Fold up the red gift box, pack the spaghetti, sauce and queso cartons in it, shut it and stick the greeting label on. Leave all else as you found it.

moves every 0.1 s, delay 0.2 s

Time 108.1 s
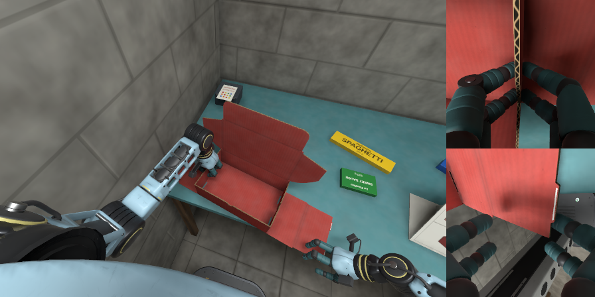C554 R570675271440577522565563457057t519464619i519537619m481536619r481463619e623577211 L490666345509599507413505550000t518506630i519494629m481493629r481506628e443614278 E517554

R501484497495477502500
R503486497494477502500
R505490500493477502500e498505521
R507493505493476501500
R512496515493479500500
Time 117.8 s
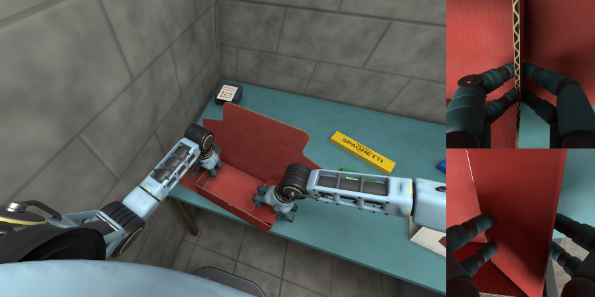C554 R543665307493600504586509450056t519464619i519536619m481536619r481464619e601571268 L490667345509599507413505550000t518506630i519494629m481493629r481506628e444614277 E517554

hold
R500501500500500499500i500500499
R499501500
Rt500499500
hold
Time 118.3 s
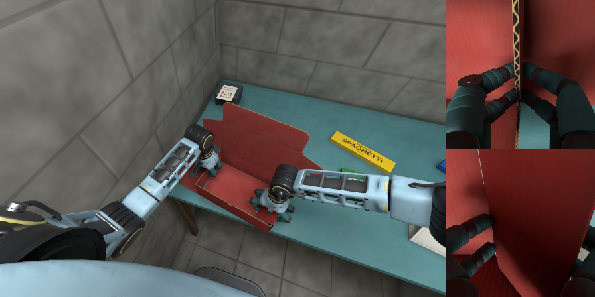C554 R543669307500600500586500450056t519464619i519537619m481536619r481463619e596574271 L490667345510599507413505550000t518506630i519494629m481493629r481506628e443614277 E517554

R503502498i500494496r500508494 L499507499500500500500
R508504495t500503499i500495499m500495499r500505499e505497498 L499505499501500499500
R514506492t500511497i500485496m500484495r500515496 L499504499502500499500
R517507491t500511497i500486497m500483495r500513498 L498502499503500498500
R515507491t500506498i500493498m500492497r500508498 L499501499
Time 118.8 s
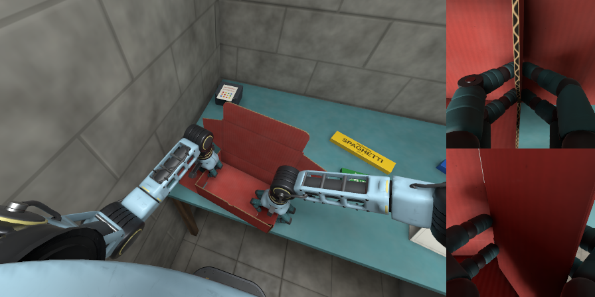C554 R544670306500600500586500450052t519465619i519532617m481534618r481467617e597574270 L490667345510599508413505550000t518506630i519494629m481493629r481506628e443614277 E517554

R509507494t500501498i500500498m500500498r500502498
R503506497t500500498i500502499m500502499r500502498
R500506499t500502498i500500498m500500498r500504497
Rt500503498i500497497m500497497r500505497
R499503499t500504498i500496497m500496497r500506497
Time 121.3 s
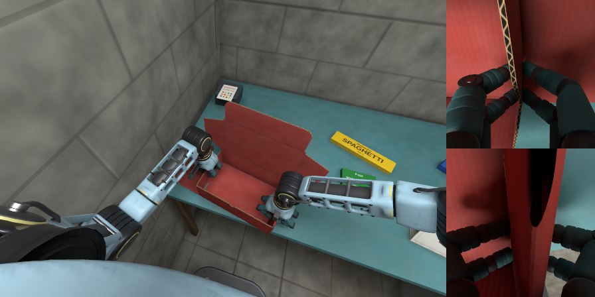C554 R548674303502600499586498450013t519485608i519514606m481514606r481485609e598574268 L490666344512599510413505550000t518506630i519494630m481493629r481506628e442615274 E517554

Rt500504498m500486486
hold
Rm500486485r500510493
Rt500503498i500486485 Li501530479m501528481r501473482
L499501499
Rt500503499 L499500499
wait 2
Rm500486484
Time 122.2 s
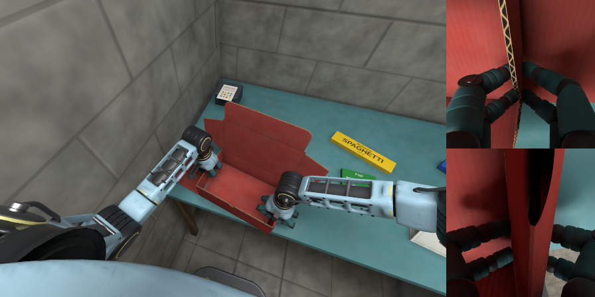C554 R548674303502600499586498449012t519485609i519514606m481514606r481486609e598574268 L490666344512599510413505550000t518506630i519494630m481493629r481506628e442615274 E517554

Ri500486484r500510494
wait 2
R500502499502500505500t500502499m500486484
R499505499503500506500
R500507499502500504500i500486484
R500508499501499501500r500509494 Li501530479m501528482r501473482
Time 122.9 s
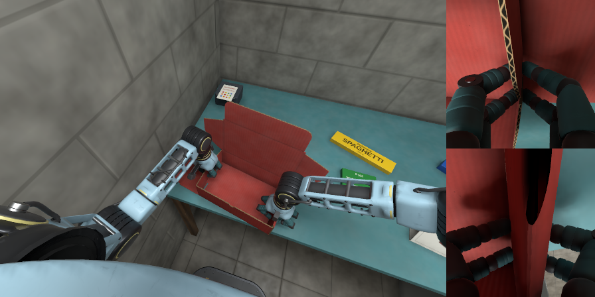C554 R548674303501600499586499449012t519485609i519514606m481514606r481486609e598574268 L490666344512599510413505550000t518506630i519494630m481493629r481506628e442615274 E517554

R500510499499499499500m500486483 Li501530479m501528482r501473482
R500510499499499498500t500507492i500489492m500489492r500512487 Lt499479488i501530479m501528482r501473482
R500510499499500499500 Li501530479m501528481r501473482
R500510499500500501500t500505494r500510489 Li501530479m501528481r501473482
Rt500503496r500507493 Li501530479m501528481r501473482
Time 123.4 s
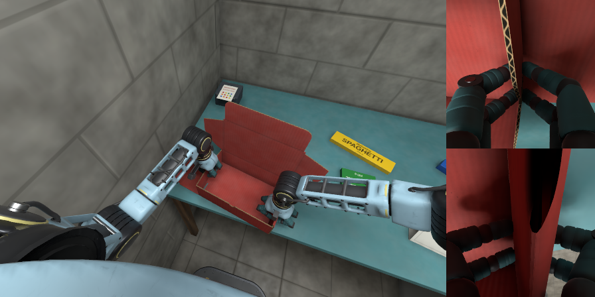C554 R548675304504600498586495450009t519488606i519513605m481514605r481489606e597575270 L490666345512599510413505550000t518506630i519494630m481493629r481506628e442615275 E517554

Rt500502497r500506495 Li501530479m501528481r501473482
Li501530479m501528481r501473482
Li501530479m501528481r501473482
R499510499 L500500501i501530479m501528481r501473482
R499511499 Li501530479m501528481r501473482
R499512499 Li501530479m501528481r501473482
Li501530479m501528481r501473482
Li501530479m501528481r501473482
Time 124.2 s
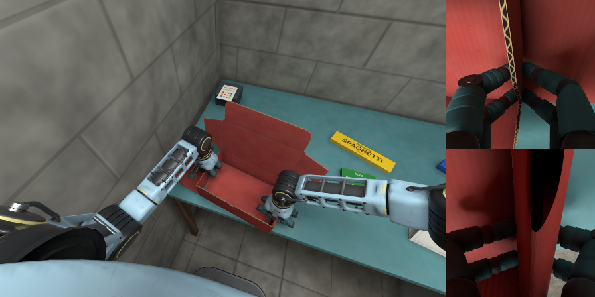C554 R548675304505600498586494449007t519490605i519513605m481513605r481492604e596575270 L490666345512599510413505550000t518506630i519494630m481493629r481506628e442615276 E517554

Li501530479m501528481r501473482
Li501530479m501528481r501473482
Li501530479m501528481r501473482
Li501530479m501528481r501473482
Li501530479m501528481r501473482
Rt500501498i500491494m500490494r500504497 Li501530479m501528481r501473482
Rt500499498i500493495m500492495r500502498 Li501530479m501528481r501473482
Rt500498499i500494496m500494496r500500499 Li501530479m501528481r501473482
Ri500495497m500495497r500499499 Li501530479m501528481r501473482
Rt500499500i500496498m500496498r500499500 Li501530479m501528481r501473482
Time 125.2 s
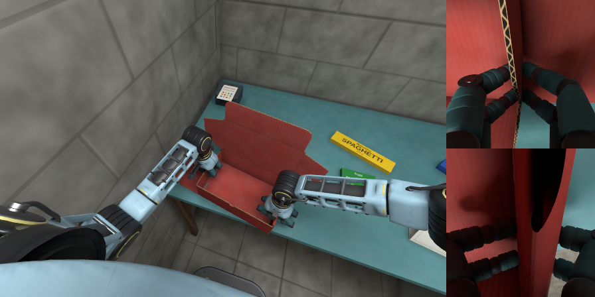C554 R548675304505600498586494449008t519489605i519513605m481514605r481492604e596575270 L490666345512599510413505550000t518506630i519494630m481493629r481506628e442615276 E517554

Ri500496498r500499500 Li501530479m501528481r501473482
Rt500499499i500496498m500496498 Li501530479m501528481r501473482
Rt500499500 Li501530479m501528481r501473482
Ri500497499m500496499r500499501 Li501530479m501528481r501473482
Li501530479m501528481r501473482
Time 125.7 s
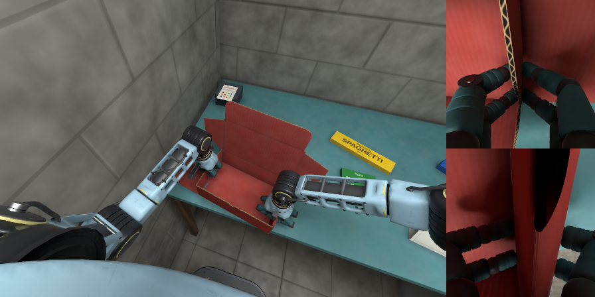C554 R548675304505600498586495450012t519486606i519514606m481515606r481489604e596575270 L490666345512599510413505550000t518506630i519494630m481493629r481506628e442615276 E517554

Rm500496499 Li501530479m501528481r501473482
Li501530479m501528481r501473482
Li501530479m501528481r501473482
Rm500496499 Li501530479m501528481r501473482
Li501530479m501528481r501473482
Li501530479m501528481r501473482
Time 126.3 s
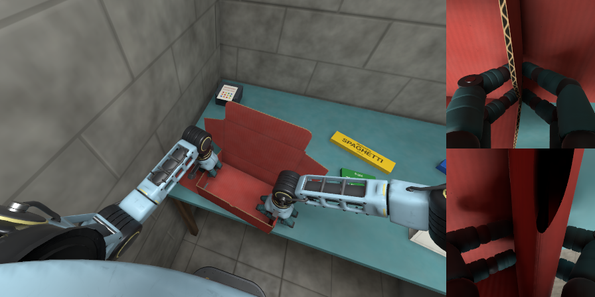C554 R548675304505600498586495450013t519486606i519515606m481515606r481488605e596575270 L490666345512599510413505550000t518506630i519494630m481493629r481506628e442615276 E517554

Li501530479m501528481r501473482
Li501530479m501528481r501473482
Li501530479m501528481r501473482
Li501530479m501528481r501473482
Li501530479m501528480r501473481
Li501530479m501528480r501473481
Li501530479m501528481r501473482
Li501530479m501528481r501473482
Li501530480m501528481r501473482
Li501530479m501528480r501473481
Li501530479m501528480r501473481
Li501530480m501528481r501473482
Li501530480m501528481r501473482
Li501530479m501528480r501473481
Li501530479m501528481r501473482
Li501530479m501528481r501473482
Li501530479m501528480r501473481
Li501530479m501528480r501473481
Li501530479m501528480r501473481
Li501530479m501528481r501473482
Li501530479m501528481r501473482
Li501530479m501528480r501473481
Li501530479m501528480r501473481
Li501530479m501528480r501473481
Li501530479m501528480r501473481
Li501530479m501528480r501473481
Li501530479m501528480r501473481
R500510499t500499500i500497499m500497499 Li501530479m501528480r501473481
R500506499501500503500t500498501i500499500m500499500r500497501 Li501530479m501528480r501473481
R500501499t500495502i500504502m500503502r500493503 Li501530479m501528480r501473481
R501497498502500504500t500494503i500506503m500505503r500492504 Li501530479m501528480r501473481
R501494498t500496502m500505503r500493504 Li502530479m502528480r501473481
R501494498502500503500m500504502r500495503 Li502530479m502528480r502473481
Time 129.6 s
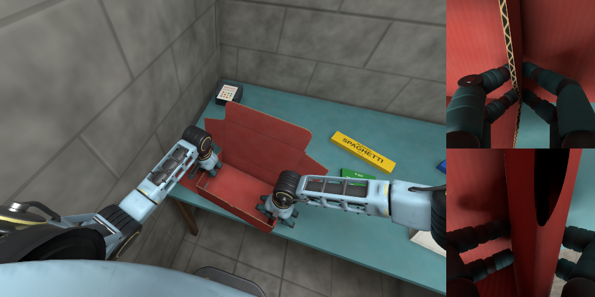C554 R548674304503600498586496450018t519482608i519517607m481517607r481484607e597575269 L490666345512599510413505550000t518506630i519494630m481493629r481506628e442614275 E517554

Rm500502501 Li502530479m502528480r502473481
Li502530479m502528480r502473481
Rr500501499 Li502530479m502528480r502473481
Li502530479m502528480r502473481
Li502530479m502528480r502473481
Rt500501499 Li502530479m502528480r502473481
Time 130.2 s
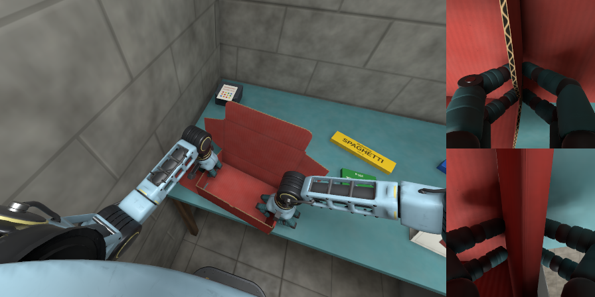C554 R548673303500600500586500450026t519479610i519521609m481521610r481478610e599574267 L490666344512599510413505550000t518506630i519494630m481493629r481506628e442614274 E517554

Li502530479m502528480r502473481
Li502530479m502528480r502473481
Li502530479m502528480r502473481
R500500499 Li502530479m502528480r502473481
Li502530479m502528480r502473481
R501501499 Li502530479m502528480r502473481
Li502530479m502528480r502473481
Li502530479m502528480r502473481
Li502530479m502528480r502473481
Li502530479m502528480r502473481
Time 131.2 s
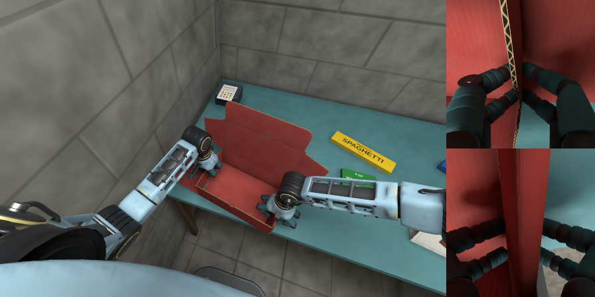C554 R548673303500600500586500450025t519479609i519521609m481521610r481479609e599574267 L490666344512599510413505550000t518506630i519494630m481493629r481506628e442614274 E517554

Li502530479m502528480r502473481
Lt500480488i502529480m502528481r502474482
Lt500484491i502524485m502522486r502479487
Lt500487494i502520489m502518490r502483491
Lt499489495i502516492m502515492r502486493
Lt499491496i502514493m502513493r502489494
L499499498t499492496i502512494m502511494r502490495
Lt500492497i502512495m502510495r502491496
Lt500493497i502511495m502510495r502491496
L500499499i502510495m502509495r502492496
Li502510495m502509496r502492496
Li502510495m502509496r502493496
Li502510496m502509497r502493497
Lt500494497i502510496m502509496r502493497
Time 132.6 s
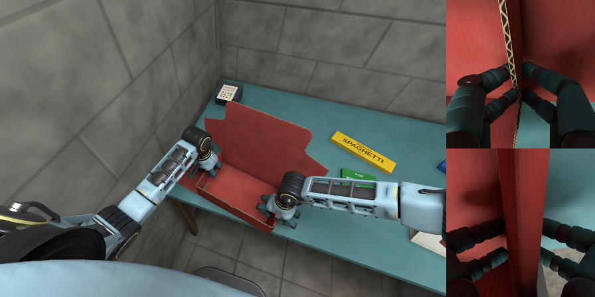C554 R548673303500600500586500450025t519479609i519521609m481521610r481479609e599574267 L490666344512599510413505550000t518507630i519493630m481492629r481507629e442615274 E517554

Li502510496m502508496r502493497
Li502510496m502508496r502493497
Rt500500501 L499499499t499494498i502510496m502508496r502493497
L499499498i502509496m502508497r502493497
Li502509496m502508497r502493497
Li502509496m502508497r502493497
Li502509496m502508496r502493497
Rt500501499 Li502509496m502508496r502493497
Li502509496m502508496r502493497
Ri500495500m500495499r500505499 Lt500490495i502514493m502513493r502487494
R501501499500499500500r500505500 Lt500483491i502525485m502523486r502477486
R501502499i500495500m500495500r500503500 Lt500478487i502531478m502529479r502472480
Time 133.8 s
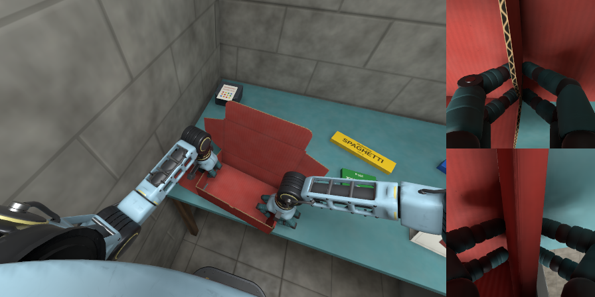C554 R548673303500600500586500450025t519479609i519521609m481521610r481479609e599574267 L490666344512599510413505550000t518507631i519493630m481492629r481507629e441615274 E517554

R501502499i500495500m500495500r500499500 Li502531478m502529479r502472480
R501501499500499500500i500495500m500495500 Li502531479m502529480r502473481
Ri500495500m500495500 Li502531478m502529480r502473481
Rt500503498i500496497m500496497r500505497 Lt499480488i502531478m502529480r502473481
Rt500508495i500491492m500490492r500513492 Li502531478m502529480r502473481
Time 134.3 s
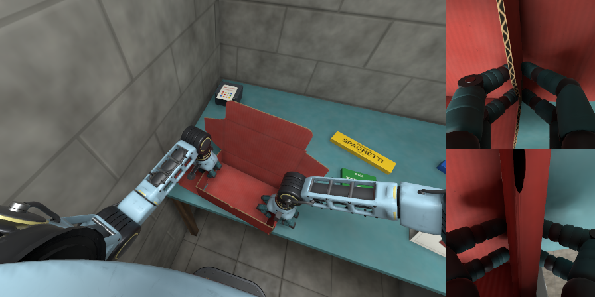C554 R549674303500600500587500451018t519480609i519514609m481514609r481480609e599574267 L490666344512599510413505550000t518506630i519493630m481493629r481506628e442615274 E517554

Rt500511492i500486487m500486487r500518487 Li502531478m502529480r502473481
Rt500509494i500486488m500486488r500516489 Li502531478m502529480r502473481
Rt500509495i500488492m500488492r500514491 Lt500480488i502531478m502529480r502473481
Li502531478m502529480r502473481
Ri500489493 Li502531478m502529480r502473481
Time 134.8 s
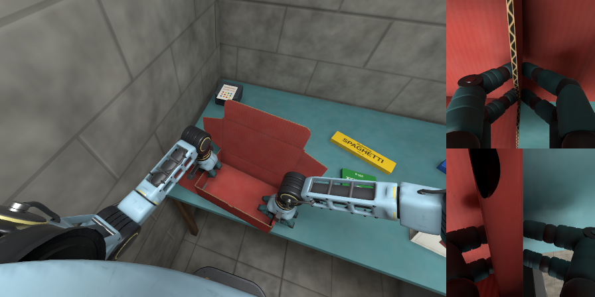C554 R549674303500600500587500451003t519487606i519507605m481507605r481488606e599574267 L490666344512599510413505550000t518506630i519493630m481493629r481506628e441615274 E517554

Rr500514490 Li502531478m502529480r502473481
Rm500489491 Li502531479m502529480r502473481
Rr500514489 Li502531479m502529480r502473481
R499499499 Li502531479m502529480r502473481
Li502531479m502529480r502473481
Li502531479m502529480r502473481
Li502531479m502529480r502473481
Li502531479m502529480r502473481
Li502531479m502529480r502473481
R500501499499500498500 Li502531479m502529480r502473481
R500504499498500496500 Li502531479m502529480r502473481
R500507499497500494500 Li502531479m502529480r502473481
R500509499497499494500 Li502531479m502529480r502473481
R500511499496499494500 Li502531479m502529480r502473481
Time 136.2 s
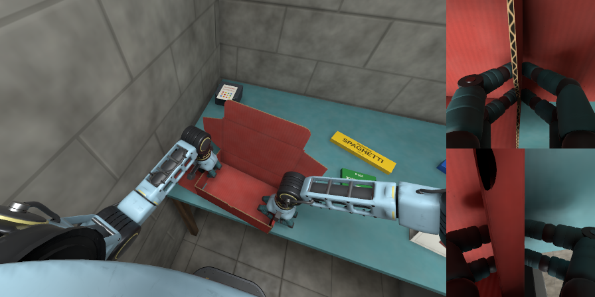C554 R548674303501600499587498450003t519488606i519507606m481507606r481488607e599574268 L490666344512599510413505550000t518506630i519493630m481493629r481506628e441615274 E517554

R500513499496499494500 Li502531479m502529480r502473481
R500513499496500494500 Li502531479m502529480r502473481
Li502531479m502529480r502473481
R500513499497500495500 Li502531479m502529480r502473481
Li502531479m502529480r502473481
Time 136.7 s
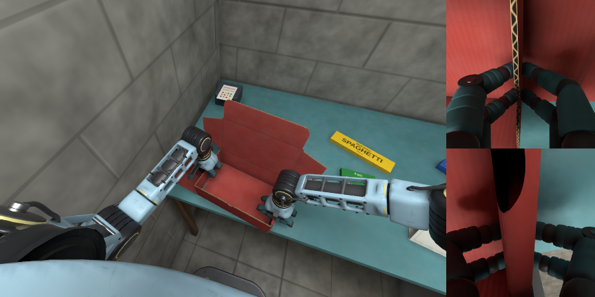C554 R549674304506600497587494451003t519487606i519507605m481507605r481488606e596575270 L490666345512599510413505550000t518506630i519494630m481493629r481506628e442615275 E517554

Li502531479m502529480r502473481
Li502531479m502529480r502473481
Lt500480489i502531479m502529480r502473481
Li502531479m502529480r502473481
Rt500506496i500490493m500490493r500512492 Li502531478m502529479r502473480
R500513499496499494500t500505497i500491494m500491494r500511493 Li502531478m502529479r502473480
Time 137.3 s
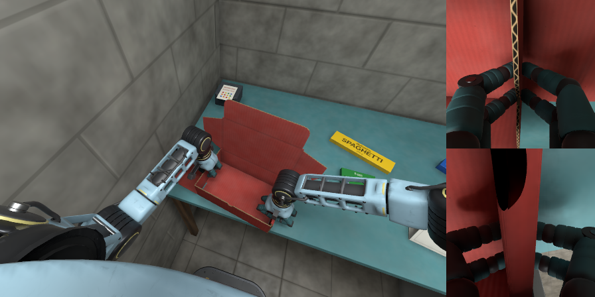C554 R549674304506600497587493450003t519487606i519507605m481507605r481488606e596575271 L490666345512599510413505550000t518506630i519494630m481493629r481506628e442615276 E517554

R500513499496499493500i500492495m500492495 Li502531478m502529479r502473480
R500513499496500493500t500504497i500493495r500510494 Li502531479m502529480r502473481
R500513499496500494500i500493496m500493495 Li502531479m502529480r502473481
Rm500493496 Li502531478m502529479r502473480
Rt500504498i500494497r500510495 Li502531478m502529479r502473480
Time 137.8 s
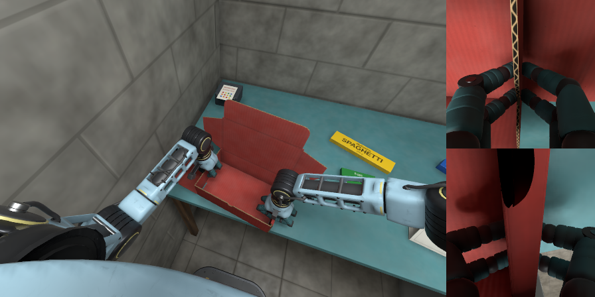C554 R549675304508600496587491451004t519487606i519507605m481507605r481487606e595575271 L490666345512599510413505550000t518506630i519494630m481493629r481506628e442615276 E517554

Rr500509495 Li502531478m502529479r502473480
Rm500494497 Li502531479m502529480r502473481
Li502531479m502529480r502473481
Li502531478m502529479r502473480
Rt500502499i500496499m500496498r500507497 Li502531478m502529479r502473480
Rt500501500i500498500m500497500r500505498 Li502531478m502529479r502473480
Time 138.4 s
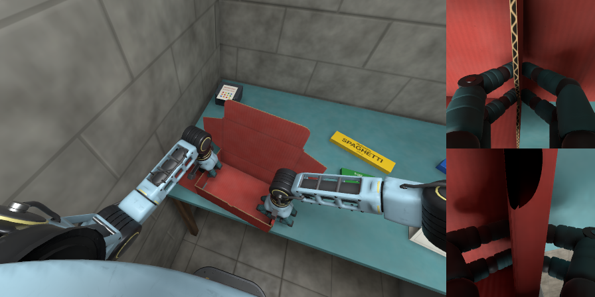C554 R549675304510599495586489451004t519487606i519507605m481507605r481487606e594575272 L490666345512599510413505550000t518506630i519494630m481493629r481506628e442615276 E517554

Ri500498501m500498500r500504499 Li502531479m502529480r502473481
Rt500500501i500499501m500498501r500503500 L499499500i502531479m502529480r502473481
Rm500499501 Li502531478m502529480r502473481
Rr500502500 Li502531478m502529480r502473481
Ri500499500 Li502531478m502529480r502473481
Li502531478m502529480r502473481
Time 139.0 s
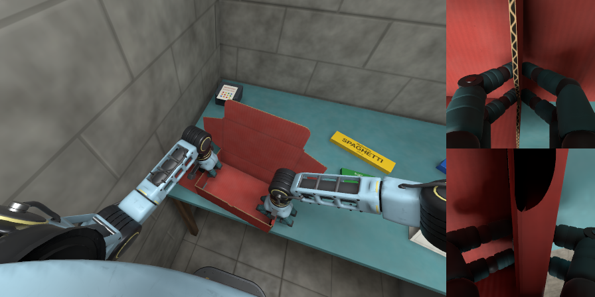C554 R549675304510599494586488451006t519486607i519508606m481509607r481487606e594575272 L490666345512599510413505550000t518506630i519494630m481493629r481506628e442615275 E517554

Rt500499500 Li502531478m502529480r502473481
Li502531478m502529480r502473481
Rm500499499 Li502531478m502529480r502473481
Rr500501500 Li502531478m502529480r502473481
R500510498t500503499i500495497m500495497r500505498 Li502531478m502529480r502473481
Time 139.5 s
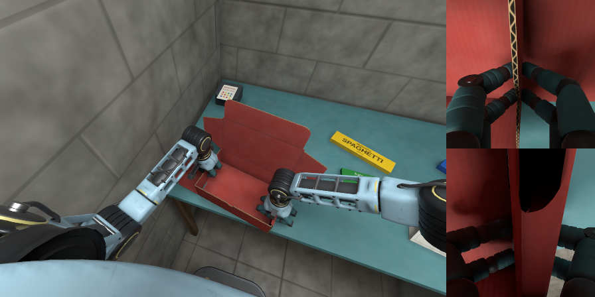C554 R549675304511599494586488451008t519485607i519509607m481509607r481487606e593575272 L490666344512599510413505550000t518506630i519494630m481493629r481506628e442615275 E517554

R500507498t500507496i500490493m500490493r500510494 L499500499i502531478m502529480r502473481
R501504498t500509494i500487489m500486489r500514490 Li502531478m502529480r502473481
R501502498 Li502531478m502529480r502473481
R500500498 Li502531478m502529480r502473481
Li502531478m502529480r502473481
Li502531478m502529480r502473481
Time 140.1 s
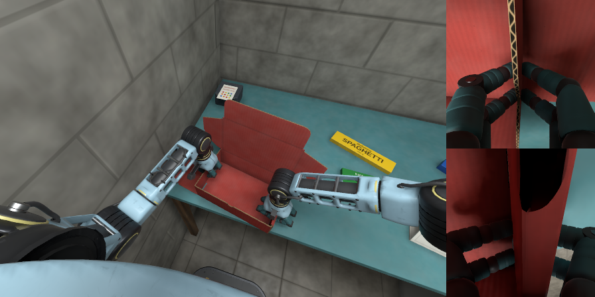C554 R549675303511599493586487451004t519488606i519508606m481508607r481488606e593575271 L490666344512599510413505550000t518506630i519494630m481493629r481506628e442615274 E517554

Li502531478m502529480r502473481
Li502531478m502529480r502473481
Li502531478m502529480r502473481
L499500499i502531478m502529480r502473481
Li502531478m502529480r502473481
Li502531478m502529480r502473481
Li502531478m502529480r502473481 B500495501
Li502531478m502529480r502473481 B501486502
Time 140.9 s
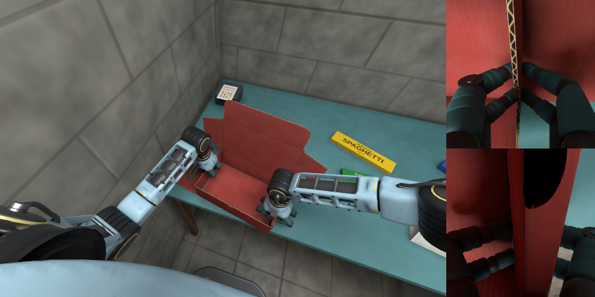C554 R549675302512599493586486451004t519488606i519508607m481508607r481488606e593575271 L490666343512599510413505550000t518506630i519494630m481493629r481506628e441615274 E517554

Li502531478m502529480r502473481 B501475504
Li502531478m502529480r502473481 B502465506
Li502531478m502529480r502473481 B503455508
Li502531478m502529480r502473481 B504446509
L501499499i502531478m502529480r502473481 B504440510
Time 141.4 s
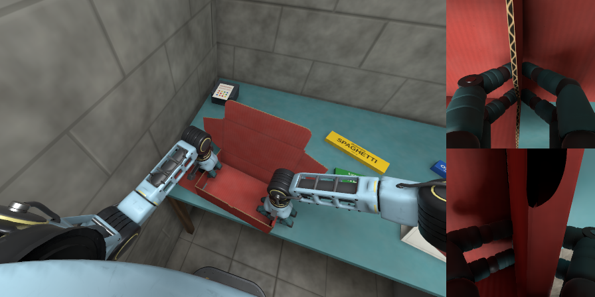C554 R550675302513599493586485451004t519488606i519508607m481508607r481488606e592575271 L491666343512599510413505550000t518506630i519494630m481493629r481506628e441615274 E517554

Li502531478m502529480r502473481 B504435511
Li502531478m502529480r502473481 B504432511
Li502531478m502529480r502473481 B504431512
Li502531478m502529480r502473481 B504431512
Li502531478m502529480r502473481 B504434511
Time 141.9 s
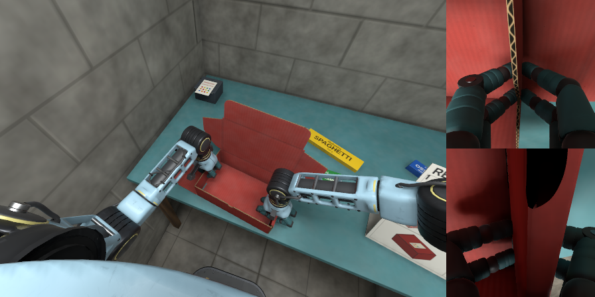C554 R549675303512599493586486451004t519488606i519508607m481508607r481488606e593575271 L490666343512599510413505550000t518506630i519494630m481493629r481506628e441615274 E517554

Li502531478m502529480r502473481 B504438510
Li502531478m502529480r502473481 B503445509
Li502531478m502529480r502473481 B503452508
Li502531478m502529480r502473481 B502461507
Li502531478m502529480r502473481 B502471505
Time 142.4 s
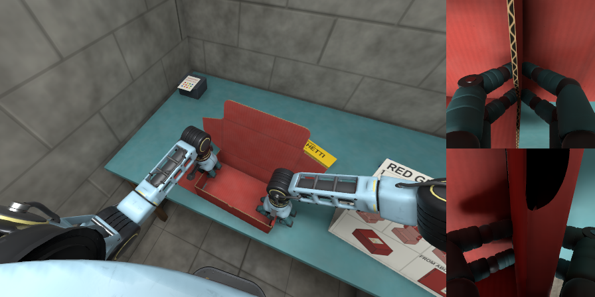C554 R548675303512599493586486451004t519488606i519508607m481508607r481488606e590575272 L489666344511599510413505550000t518506630i519494630m481493629r481506628e438615275 E517554

Li502531478m502529480r502473481 B501482503
Li502531478m502529480r502473481
Li502531478m502529480r502473481
Li502531478m502529480r502473481
Li502531478m502529480r502473481
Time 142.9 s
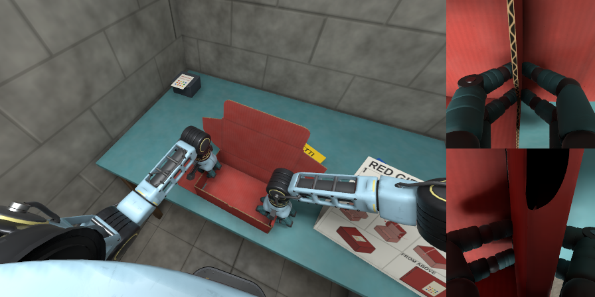C554 R548675303512599493586486451004t519488606i519508607m481508607r481488606e592575271 L489666344511599510413505550000t518506630i519494630m481493629r481506628e440615274 E517554

Li502531478m502529480r502473481
Li502531478m502529480r502473481
Li502531478m502529480r502473481
Li502531478m502529480r502473481
Li502531478m502529480r502473481
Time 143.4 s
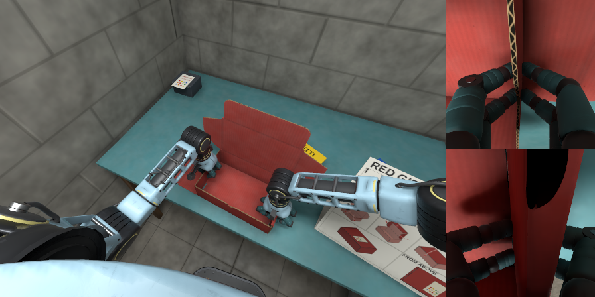C554 R549675303512599493586486451004t519488606i519508607m481508607r481488606e593575271 L490666343512599510413505550000t518506630i519494630m481493629r481506628e441615274 E517554

Li502531478m502529480r502473481
Li502531478m502529480r502473481
Li502531478m502529480r502473481
R500500499i500488490m500487488 Li502531478m502529480r502473481
R499500499500497500500 L495499493500497500500i502531478m502529480r502473481
R498500499500493500500 L488499483500493500500i502531478m502529480r502473481
R496500499500489500500 L482499474500489500500i502531478m502529480r502473481
R495500498500486500500 L479500469500487500500i502531478m502529480r502473481
R494500499500485500500 L478500468500486500500t500481489i502531477m502529479r502473480
R494500499500485500500 L479500467500486500500i502531477m502529479r502473480
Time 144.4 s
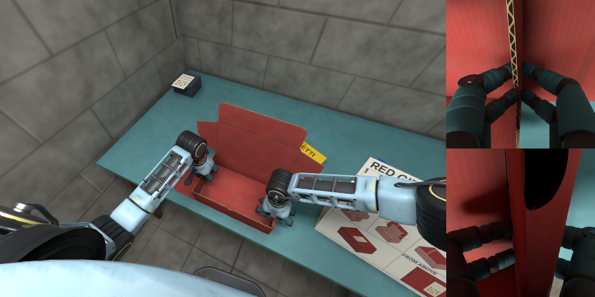C554 R548675302513599494590486458003t519488606i519507607m481508607r481488606e592575271 L486666338511599511410505542000t518506630i519494630m481493629r481506628e439616269 E517554

R495500500500489500500 L484500474500489500500i502531478m502529479r502473481
R497500499500493500500 L491500484500493500500i502531478m502529479r502473481
Li502531478m502529479r502473481
L499499498i502531478m502529479r502473481
Li502531478m502529479r502473481
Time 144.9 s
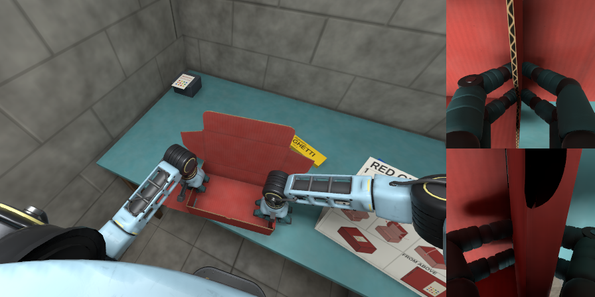C554 R546675303514599496595486473003t519488606i519507607m481508607r481488606e591575273 L479666328509599513404506527000t518506630i519494630m481493629r481505628e433617257 E517554

Li502531478m502529479r502473481
Rt500506496i500488489m500487487 Lt500486492i502528483m502528480r502475484
Lt500492497i502518490m502518491r502484492
Lt500517506i501490505m501490505r501513506
Lt501540506i500462506m500467507r500544507
Lt501553500i500451503m500446502r500552504
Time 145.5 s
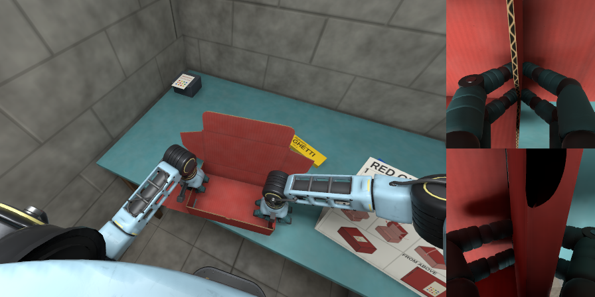C554 R546675303514599496595486474003t519488606i519507607m481508607r481488606e591575273 L479666328509599513404505527000t518507630i519494630m481493629r481506628e433617256 E517554

Li500451498m500458500
Lt500523495i500469495m500469496r500528495
Li500483496m500484496
Lr500509497
L500495498t500494499i500504498m500503498r500497498
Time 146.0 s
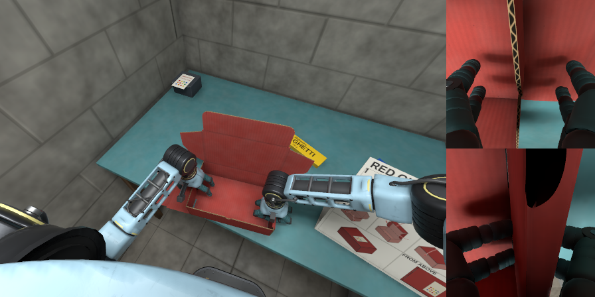C554 R546675303514599496595486474004t519488606i519507607m481508607r481488606e591575273 L479666328509599513404505527104t519562632i519442634m481443634r481557634e432617256 E517554

R500501499 L499478493t500488499i500510499m500510499r500490499e501500498
R500502499 L496459488i500511499m500511499r500489499e498500497
L488448485499500500500t500489500i500511500m500511500r500489500e493499496
R500503499 L476450486499500499500t500488498i500512500m500512500r500489500e487497496
L460463490498500498500t500488493i500512494m500512494r500488495e479494492
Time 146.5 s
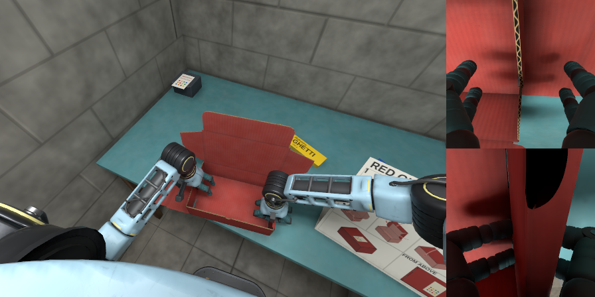C554 R546675303514599496595486474003t519488606i519507607m481508607r481488606e591575273 L478660326509599513404505527095t518555631i519444631m481444631r481556631e432617255 E517554

L447477493497501497500t500488488i500512489m500511489r500489490e474492487
L439488495496501496500t500494491i500507491m500507491r500493492e472490484
L435492496496501496500t500497494i500505492m500505492r500494491e473489484
L434493497496500496500t500496499i500507499m500507499r500493499e466484486
L434492497497500497500t500499500i500501499m500501499r500499498e461479489
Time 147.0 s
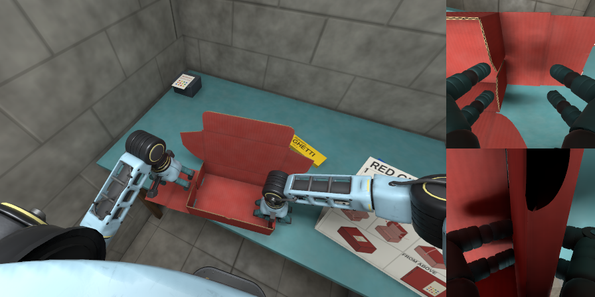C554 R546675303514599496595486474003t519488606i519508607m481508607r481488606e591575273 L462645323513599511404510527060t519538621i519461623m481461623r481540624e424614251 E517554

L435492497497500497500i500500499m500500499r500500498e456473490
L435492497497501497500t500501499i500498498e463475491
L435492497497501496500m500499498e466474492
L440492497497501496500e472476494
L459494498e480482497
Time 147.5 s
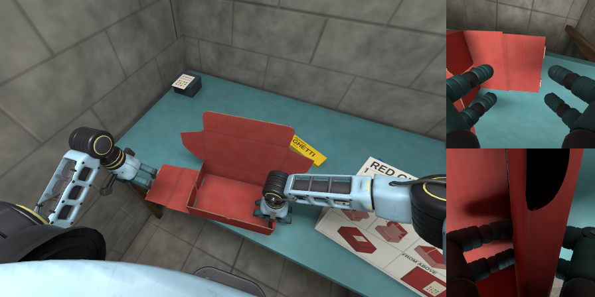C554 R547675303514599496595486474003t519488606i519508607m481508607r481488606e591575273 L435643321519598506405517527056t519536619i519464620m481464620r481536620e409606246 E517554

hold
hold
hold
hold
L500500500
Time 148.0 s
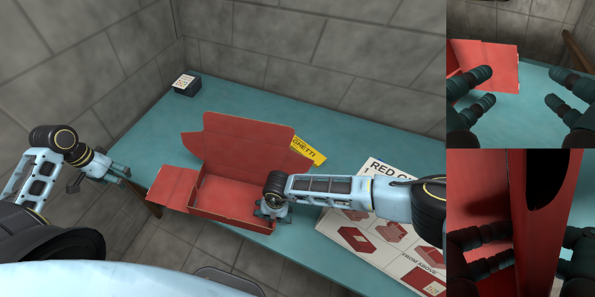C554 R547675303514599496595486474003t519488606i519508607m481508607r481488606e591575273 L419641321523597503406521528057t519536619i519463619m481463619r481537619e401600244 E517554

L499501503503501502500
L497503509507503503500
L494505516512506506500e496496498
L491507524517509509500e493493497
L489507532522513512500e491490496
